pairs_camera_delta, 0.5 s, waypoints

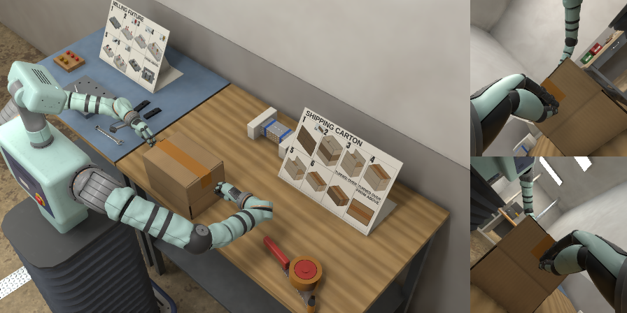R -59 129 1942, -48 14 87, -54 -83 -17, 0, tips 13 38 104, 18 46 105, 3 41 105. L -322 -49 2126, 53 83 17, -47 13 87, 0, tips 12 -36 103, 19 -42 105, 3 -42 104. Base. Camera 1643, -5 -68 -73

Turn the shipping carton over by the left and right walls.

R: position x=-33 y=-12 z=+35 rotation rx=+0.0 ry=+0.2 rz=+0.0 grip=+1 thumb thumb_x=+0 thumb_y=+4 thumb_z=-1 index index_x=+0 index_y=-3 index_z=-1 middle middle_x=+0 middle_y=-1 middle_z=-1 | L: position x=+36 y=+35 z=-11 rotation rx=+0.1 ry=-0.5 rz=-0.3 thumb thumb_x=+1 thumb_y=-3 thumb_z=+0 index index_x=-1 index_y=+2 index_z=-1 middle middle_x=+0 middle_y=+0 middle_z=+0 | base forward=+0 left=+0 turn_left=+0.0
